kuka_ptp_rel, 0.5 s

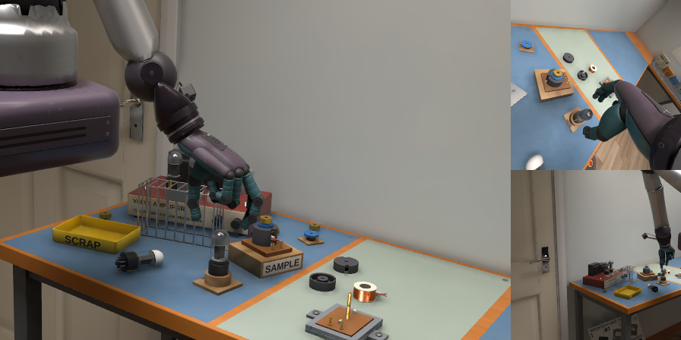R joints -47 58 -34 130 64 -10 25, 393 -28 115, 0 0 -100, 49 -87 0, 63, tips 15 8 124, 24 85 125, 7 86 125, -10 40 66, -22 39 60. Torso joints 879. Camera -397 -735 473, 75 61 -26, 64 -76 7

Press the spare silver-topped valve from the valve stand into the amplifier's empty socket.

PTP_REL {A1 5.01, A2 2.37, A3 5.20, A4 -1.77, A5 -2.92, A6 -4.23, A7 3.01}
GRIP(51.6)
SET_thumb({thumb_x -0.1, thumb_y 5.9, thumb_z 0.0})
SET_index({index_x 0.4, index_y -5.5, index_z -0.4})
SET_middle({middle_x 0.2, middle_y -4.4, middle_z 0.4})
